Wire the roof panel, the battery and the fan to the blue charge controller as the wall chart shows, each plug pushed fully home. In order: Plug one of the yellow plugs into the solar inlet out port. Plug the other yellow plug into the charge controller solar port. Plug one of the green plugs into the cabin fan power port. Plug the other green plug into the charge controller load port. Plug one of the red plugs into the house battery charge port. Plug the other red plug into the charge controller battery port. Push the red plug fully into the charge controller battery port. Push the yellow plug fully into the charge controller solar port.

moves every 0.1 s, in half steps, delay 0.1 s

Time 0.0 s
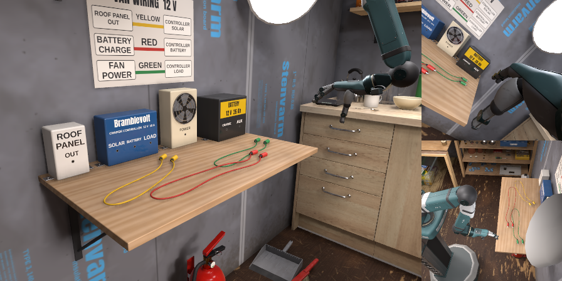C516 R602543502464588532440452564096t515488623i521606624m504606625e620427491

hold
Rm500498500
Ri498500500m500481499
Ri496500500m500456485
Ri495500500m501444462
Rm502457456
Ri498500500m502481468
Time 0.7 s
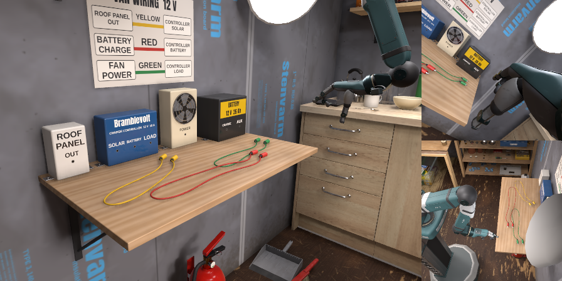C516 R602543502464588532440452564073t515488623i517605624m505548592e620427491

hold
Rm501499493
Rm500500495
R500506500
R500518500e500518500
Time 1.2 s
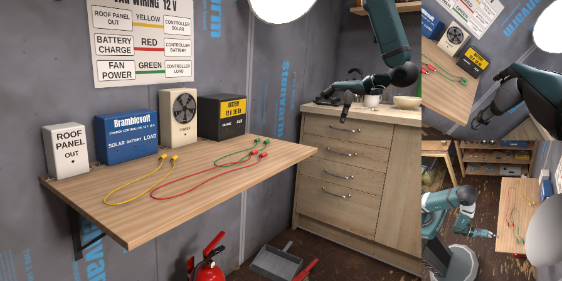C516 R602544502464588532440452564072t515488623i516605624m506544575e620428491

R500536500e500536500
R500548500e498550501
R500550500e498552504
R500546500e498548501
R500544500e500544500
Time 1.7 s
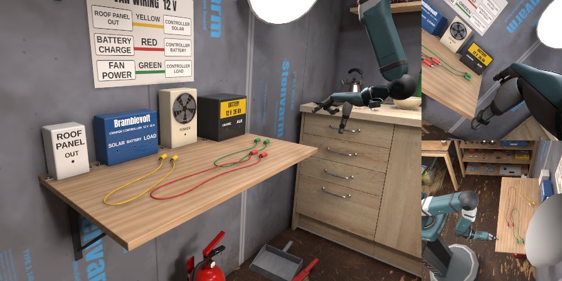C516 R602554502464588532440452564072t515488623i516605624m506544575e619437491

R500542500e500542500
R500536500e503534498
R500522500e506518494
R500506500e505504497
hold
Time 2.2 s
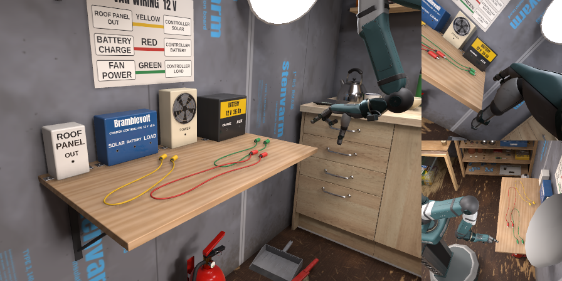C516 R602562502464588532440452564072t515488623i516605624m506544575e620446491

hold
hold
hold
B500500503
B500500509
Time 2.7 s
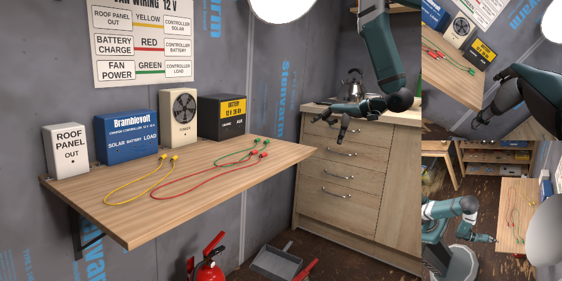C516 R602562502464588532440452564072t515488623i516605624m506544574e620446491

B500500518
B500500528
B500500537
B500500545
R499500498 B500500552
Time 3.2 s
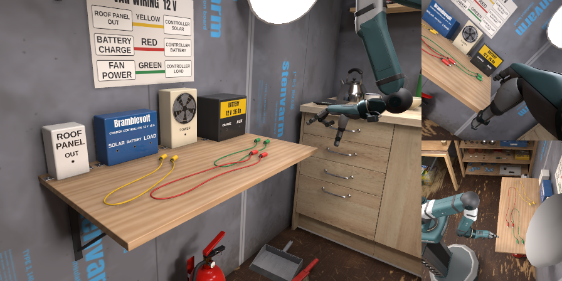C516 R595562495461588528434452558072t515488623i516605624m506544574e615446486

B500500559
B500500566
R500500500500500500500 B500500572
B500500577
B500500580
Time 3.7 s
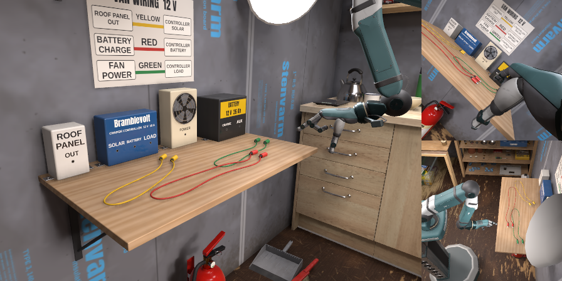C516 R582562472456588519423452542072t515488623i516605624m506544574e604446469

B500500584
B500500586
B500500587
B500500588
B500500587
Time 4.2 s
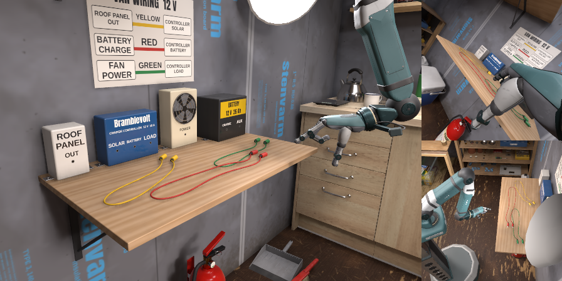C516 R572562436452588503413452514072t515488623i516605624m506544574e594446437

R502500499 B500500587
B500500584
B500500580
B500500576
B500500571
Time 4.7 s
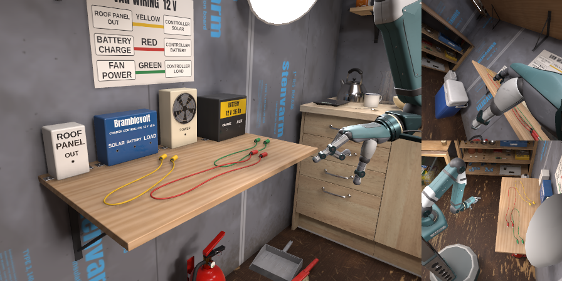C516 R574562405453588490413452491072t515488623i516605624m506544574e594446415

B500500565
B500500558
R498500501 B500500551
B500500543
B500500534
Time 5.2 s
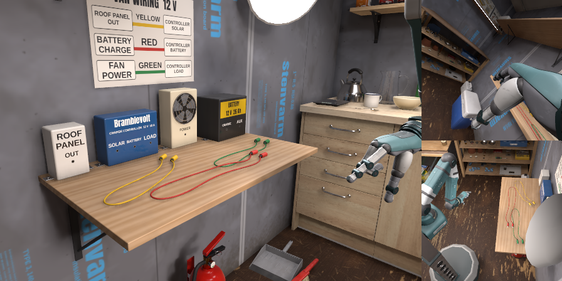C516 R581562381456588480417452471072t515488623i516605624m506544574e599446393

B500500526
B500500517
R499500503 B500500509
B503500502
B511500499
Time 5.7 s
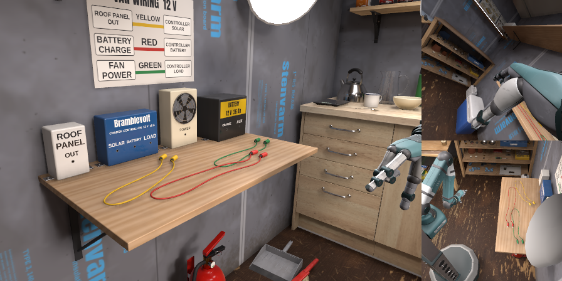C516 R584562375457588478419452467072t515488623i516605624m506544574e601446388

B521500499
R496502498 B530500499
B538500499
B547500499
B554500499
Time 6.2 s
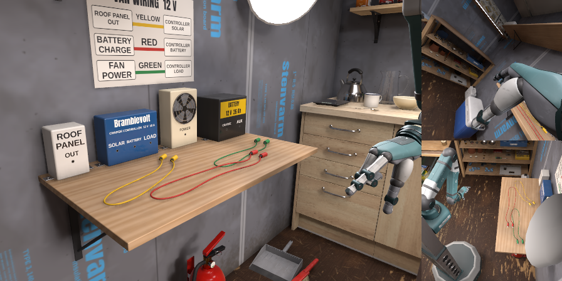C516 R571562370457588478419452467072t515488623i516605624m506544574e590446384

B561500498
B565500498
B570500499
B572500499
B574500498
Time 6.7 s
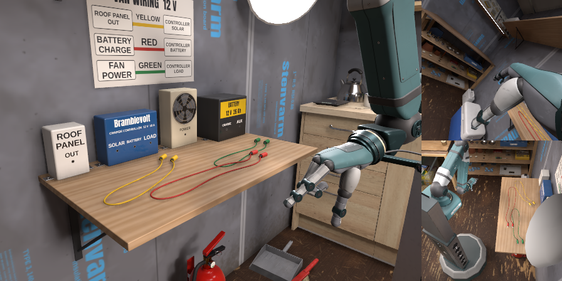C516 R540562359457588478418452467072t515488623i516605624m506544574e561446372

B574500498
B573500498
B571500499
B568500499
B563500499
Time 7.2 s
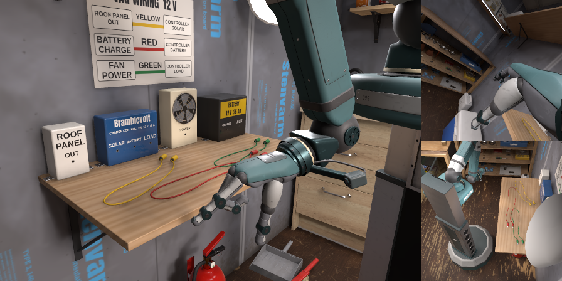C516 R505562345457588478418452468072t515488623i516605624m506544574e526446359

B556500498
B549500499
B541500499
B534500499
B524500499
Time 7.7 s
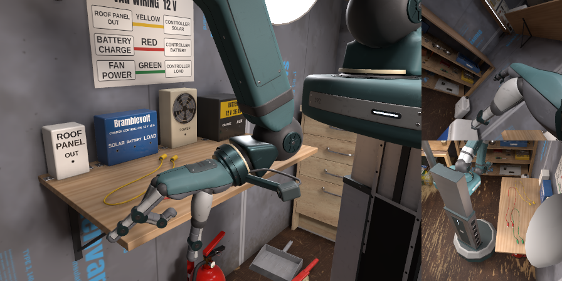C516 R480562335457588478418452468072t515488623i516605624m506544574e497446348

B515500500
B505500499
B501500493
B499500483
B500500471
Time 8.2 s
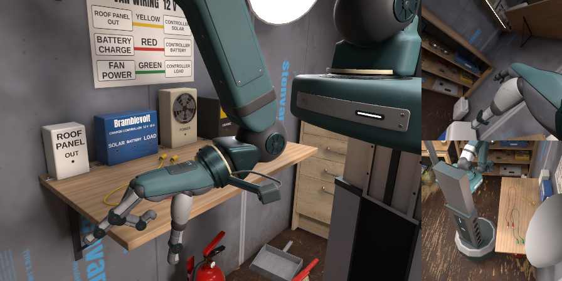C516 R476562335457588479418452469072t515488623i516605624m506544574e494446347

R498502501500500500500 B500500460
R499500503 B500500449
B500500440
B500500432
B500500426
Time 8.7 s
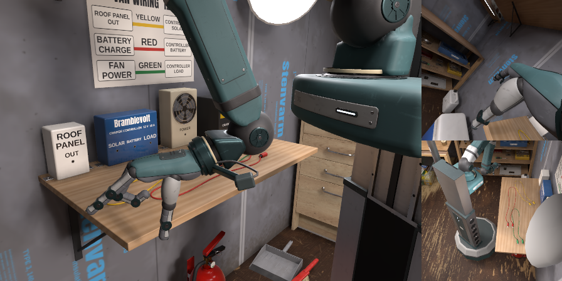C516 R469562354454588487414452484072t515488623i516605624m506544574e489446360

B500500421
B500500417
R499500503 B500500416
B500500416
B500500417
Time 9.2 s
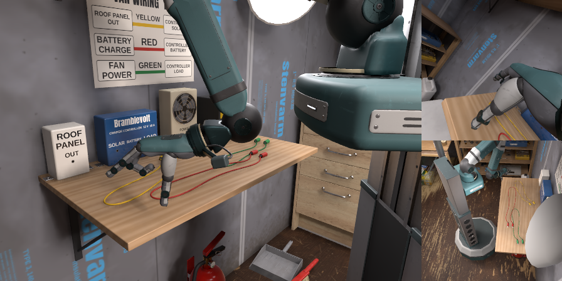C516 R466562389452588502413452511072t515488623i516605624m506544574e487446392

R500500500500500500500 B500500420
B500500426
B500500432
B500500440
B500500449
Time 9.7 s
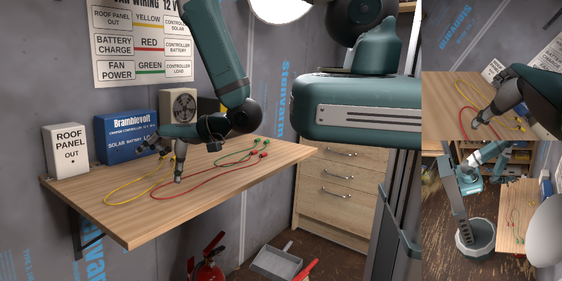C516 R470562416454588513418452532072t515488623i516605624m506544574e491446411

R502500499 B500500459
B500500470
B500500481
R499498498
hold
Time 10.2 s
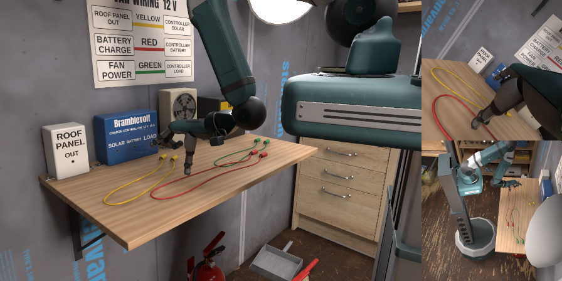C516 R475562428456588518422452541072t515488623i516605624m506544574e496446423

R499500498500500500500
hold
hold
R499500503t500501500i499499500
R498500515506500494500t500512501i499489501
R497498533510500486500t500512501
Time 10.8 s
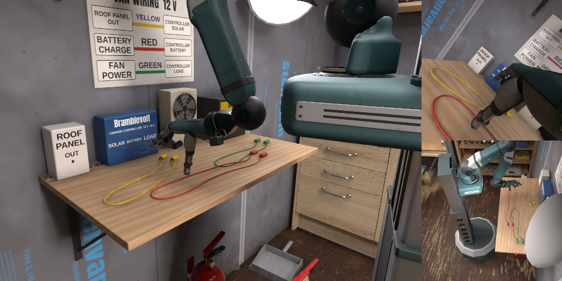C516 R475562428456588518422452541070t515489623i515604624m506544574e496446423

R496498553515500479500t500514499i500485496
R496500569519498474500t500511493i500487489
R493506583522496467500t500513486i501485483
R493512593523494462500t500511485i501489487
R493516600522492460500t501511488i502490493
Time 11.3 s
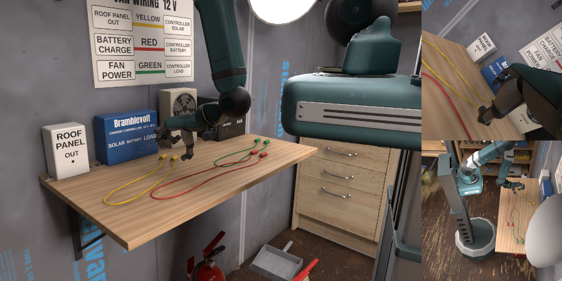C516 R474564447478592534411468531033t516513612i516578609m506544574e505436428

R494522599520490461500t501512494i501490498
R495524589518488465500i501495500
R496526576514488470500t500504499i500495500
R497522559509490477500
R499516543505494482500t500499500
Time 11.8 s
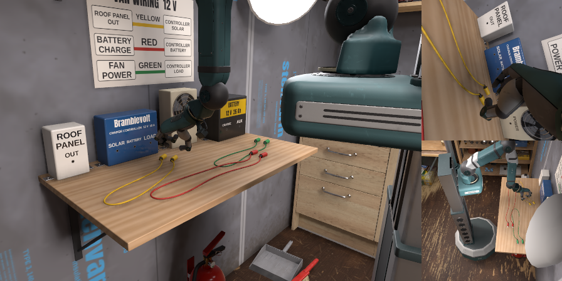C516 R473569467499589545402489520017t516524606i517569608m506544574e510436434

R501508523504496491500t501501500i500499500
Rt501503500
Rt500499500i500499500
R500500500t500502499i501496498m500500498
R499502503t500501500i500498499m500500499
R498508508500502500500t500504499i500497499m500500499
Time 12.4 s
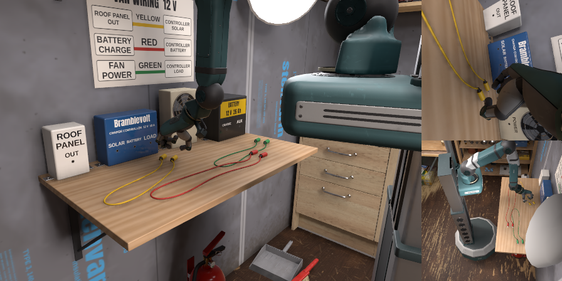C516 R473571471503588547402495517016t517524606i517566608m506544574e510437436

R497514514t500501501i499502501m500500501
R496520517500504500500
R496522519
R496524517i500501500
R498524508500502500500
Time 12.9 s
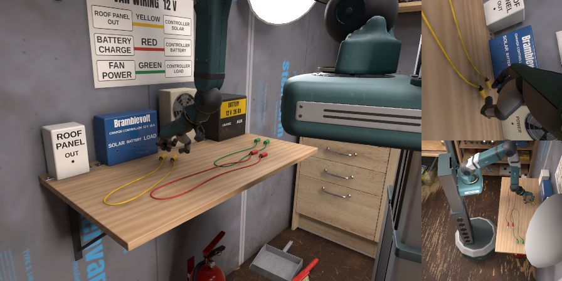C516 R472575475504588547402495519013t517527607i517567608m506544574e509441439

R499522503
R500518500
R504514500
R509512499
R511512498500502500500
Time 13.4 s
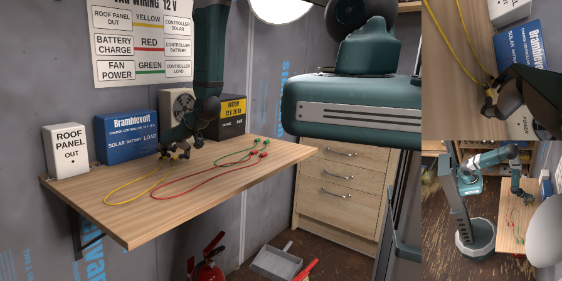C516 R472580476505588547402495520014t517527607i517567608m506544574e508446441

R508512497
R503508498
hold
Rt501500500
hold
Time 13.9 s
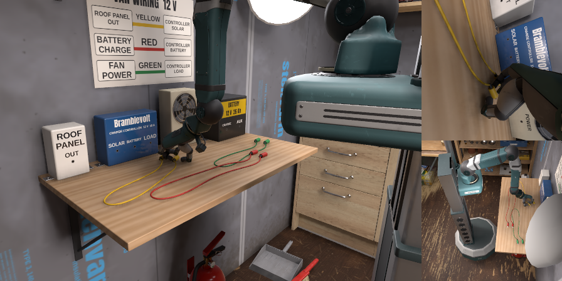C516 R474582475505588547402495520013t516527606i517567608m506544574e507448442

Rt501505500i500495500
hold
R499504498
Ri501495500
Ri500495500
Rt501502500
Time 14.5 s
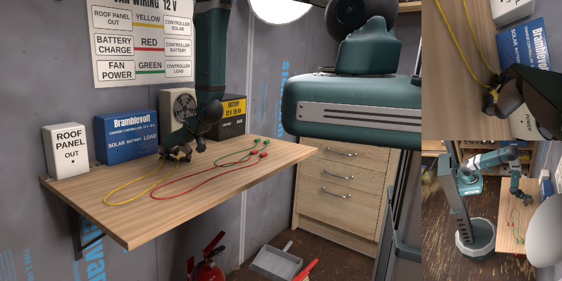C516 R474582475505588547402495520007t516531606i518562608m506544574e507448442

Rt501503500i500495500
Rt501501499i500497499
Rt502508496i502491495m500500498
R502502499t502515492i503485491m500500497
R502494499t502517491i503484490m500500497
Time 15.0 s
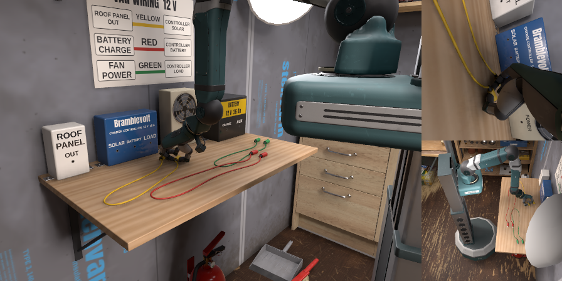C516 R473582475505588547402494520003t517533606i518559607m506544574e507448442

R500476500t502518491i503483490m500500497
R497452499500498500500t502514493i502486492m500500497
R490426492501494497500t502510495i501489494m500500497
R477414479500488493500t502507497i502492496m500500497
R452426455500474486500t502508496i502491495m500500497
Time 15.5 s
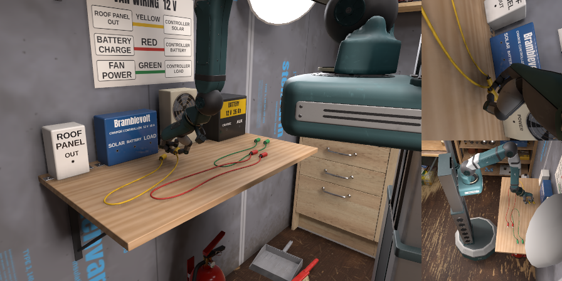C516 R472571474505588547402496518002t517534605i519558608m506544568e511435436

R428450432502462477500t502510495i502489494m500500497
R412470418502454473500m500500497
R405480414503452472500m500500497
R404482409504450473500t501512494i500487492m500501498
R406482408504452473500t502514493i500486491
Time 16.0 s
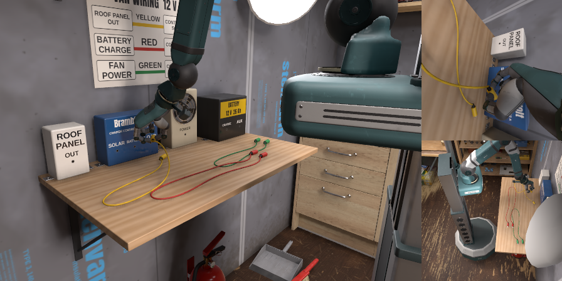C516 R455561459505586551402514486001t517534606i521558608m506544564e509428423

R405482407503452475500t503515492i500484490
R403484408505452475500t504516491i498483488
R406484408505452475500
R408484412505456478500i503483488
R407488429504462481500
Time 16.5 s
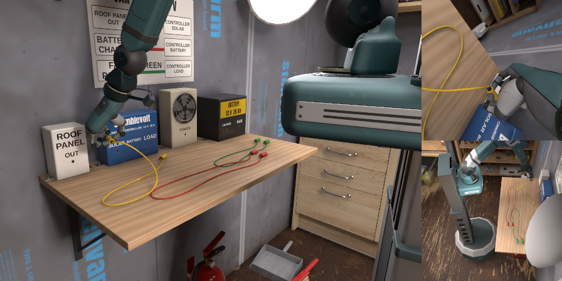C516 R432556437501583556422536449001t517535605i519558608m506545563e501430409

R409494451504470483500
R428500484504482491500
R450504508501494497500
R474502512
hold
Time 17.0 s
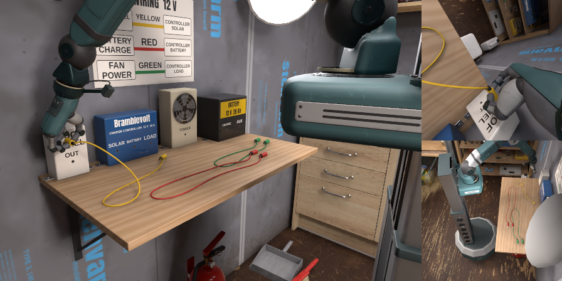C516 R412555428499581559440547435001t517535605i519558608m506545563e493440404

Rt504515492i503484489
Rt503511495i502488492m500501499
R501500502t502507497i501491495
Ri501492495
Rt501507497
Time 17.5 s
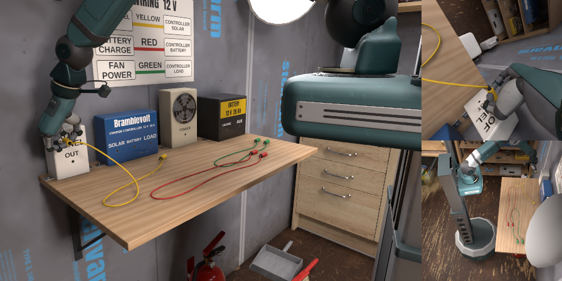C516 R411555428499581559440546435002t518534606i518558608m506545562e492441405

R501504502500500500500
R503516505
R505530511501500497500
R507540515500498496500
R508546516501498494500
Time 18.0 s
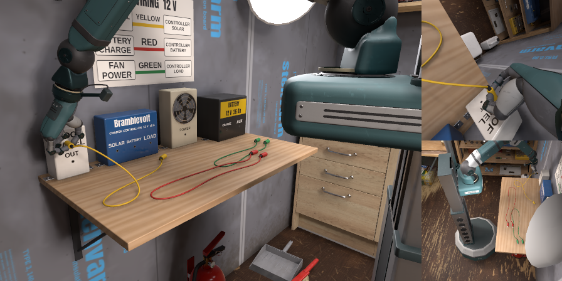C516 R412559430500581559441547435003t518534606i518558608m506546562e491444406

R509550518
R509548518501498497500
R505542516501498497500
R501534516501498497500
R495522515
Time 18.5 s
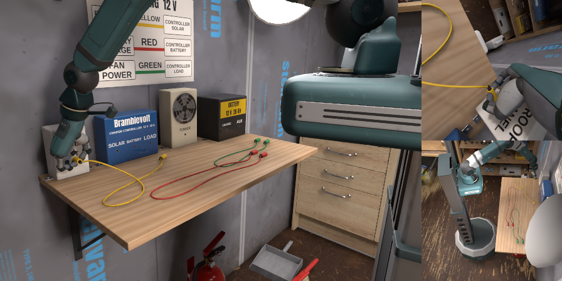C516 R413571434502580560443550434003t518534606i518558608m506546562e488453409

R491510515
R490502511500500500500
R491498508
R493500507
R493500507500500500500
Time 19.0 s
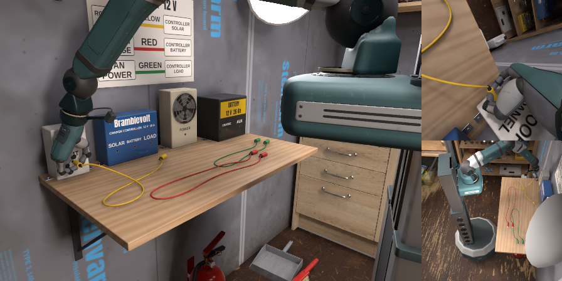C516 R412573437502580560444550434003t518534606i518558608m506546562e487456410

R493498507
R491496508i502490495m500499501
R488496510t501510496i503489494
R487496513t501512495i503487492
R487498513t500514494i502485491
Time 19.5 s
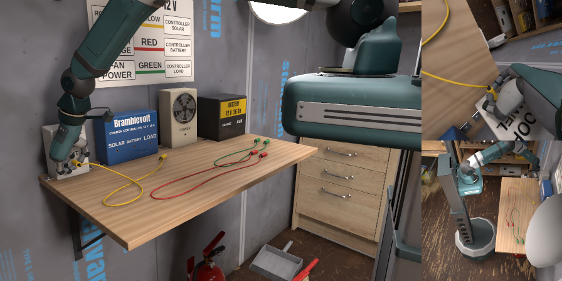C516 R410573438502580560444551434002t519534606i519558608m506545563e486458410

R487498513t500515492i501484490
R485496514t501517491i504482488
R489498512500500500500
Rt500516492
hold
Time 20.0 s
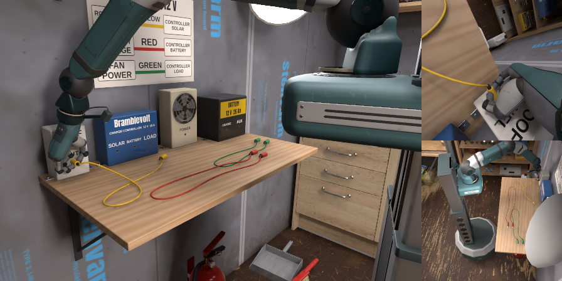C516 R409573439502580560445551434001t519535605i518558608m506545563e486459411

hold
R494496506t500510496i502488494
R499496503t500502499i500498499
Rt500498500i500501500
Rt500496502i500503500
R497498499t499492500i499507499m500500502
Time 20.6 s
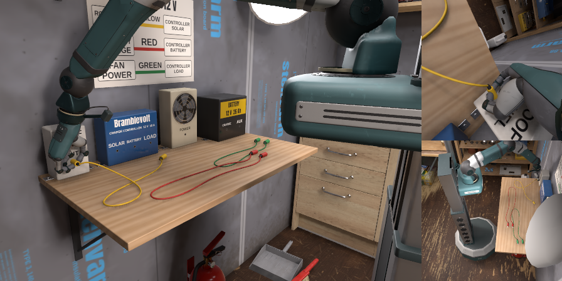C516 R409573440502580560444551434003t519534605i518560608m506545563e486458411

R500494493t499493501i499507499m500499506
R508482479500496500500t498496500i499506499
R518470465500494500500i500502500m500500506
R537452455m500500506
R560446460499502506500
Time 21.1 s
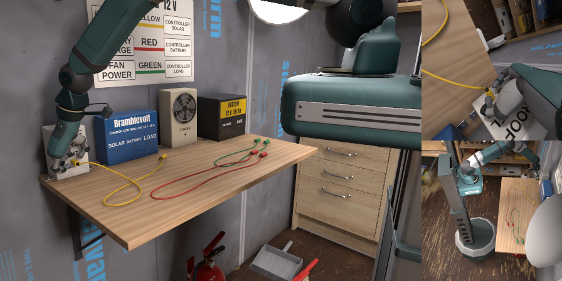C516 R410569436501580560445551433014t517527606i517568607m506544569e487454409

R580458499497520514500i500499500
R591478546495540522500
R591494579493552526500m500500501
R588502589492554529500
R586506590493554530500
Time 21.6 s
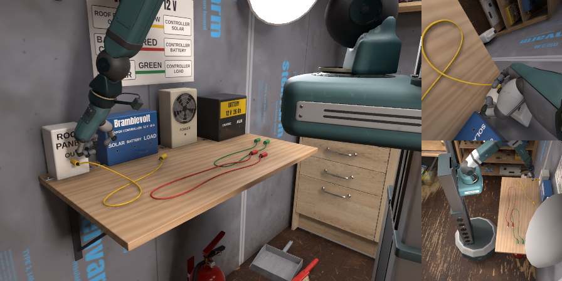C516 R430561440502582557425540447013t517527606i517567607m506544574e498435411

R586508590493554530500
R584514591493554530500
R584524591494552532500
R581532586496548531500
R575536576497544528500
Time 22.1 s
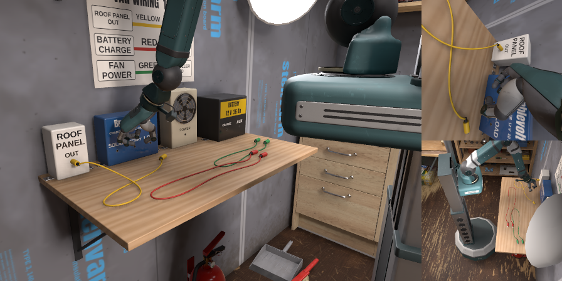C516 R450564461505587550402513488013t517527606i517567607m506544574e506432424

R559530562498534523500
R542524544498524515500
R523514525501512509500
hold
hold
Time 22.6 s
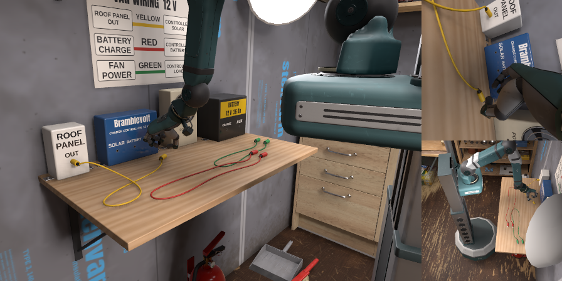C516 R463571474502588547401495515013t517527606i517567607m506544574e508439435

hold
hold
hold
R497510507
R494520513499502498500
R492530517
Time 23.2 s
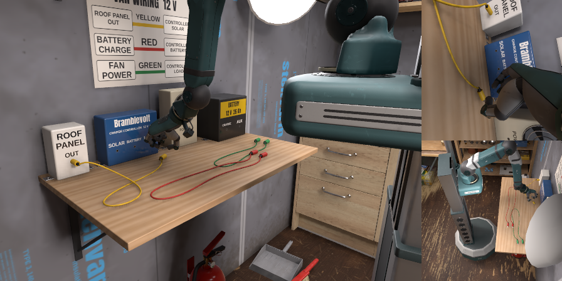C516 R463573475502588547401495515013t517527606i517567607m506544574e508440436

R490532518500502500500
R493532514
R496530509
R499526503
R498518501
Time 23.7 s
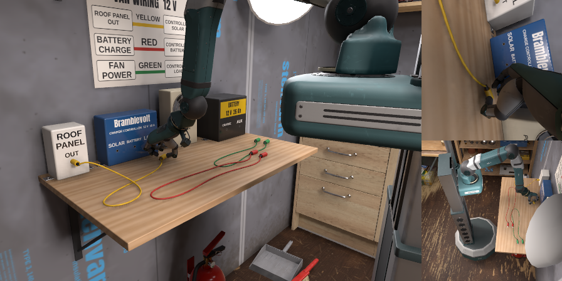C516 R462581479503588547401495516013t517527606i517567607m506544574e505447439

R500510500
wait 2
Rt501499501
Rt501504501i500495500
R499502498
hold
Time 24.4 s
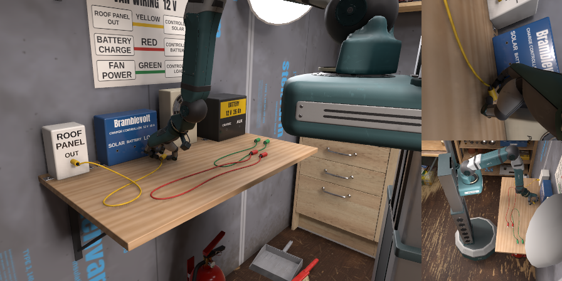C516 R462582479503588547401495516009t517529606i518564608m506544574e505450440

R499504498t501503500i501495500
hold
Rt501502500i500495500
Rt501503500i500495500
Rt501502499i500497499
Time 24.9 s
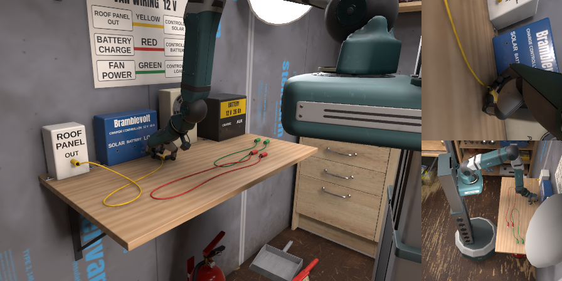C516 R461582479503588547401495516004t517532606i518559608m506544574e505450440

Rt502509496i502492495m500500497
R500502500t502515492i503486491
R500494500t502516491i503485490m500500497
R503474498t503518491i503483490m500500497
R505452492502498499500t502514493i502486493m500500497
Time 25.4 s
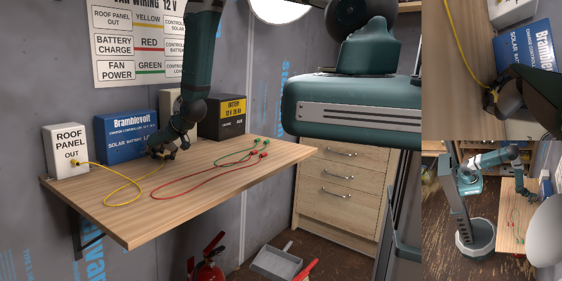C516 R461581479503588547401495516002t517534605i519558607m506544571e505449440

R501426480500492493500t502510495i501489495m500500497
R491414468502482485500t501507496i501492496m500500497
R474434452505468475500t502509495i502491495m500500497
R460466440506456468500t501511494i502489494m500500497
R450488437505452463500t501510495i502490494m500500497
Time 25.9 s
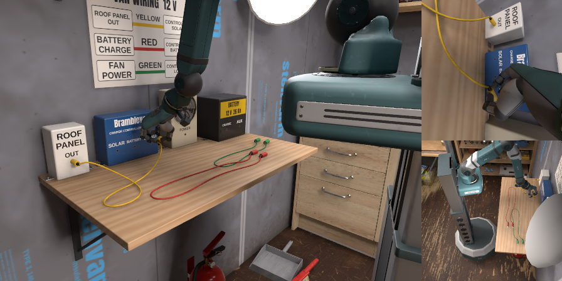C516 R458565469507586551401511495002t517534606i519558608m506544566e509432429

R447494436505450463500i502489494
R449498435506448465500t502512493i503487492m500501498
R450498432507448467500t502514492i503486491
R448500434506448468500t502516491i503484490m500501499
R446504437504448469500t502518490i504483489
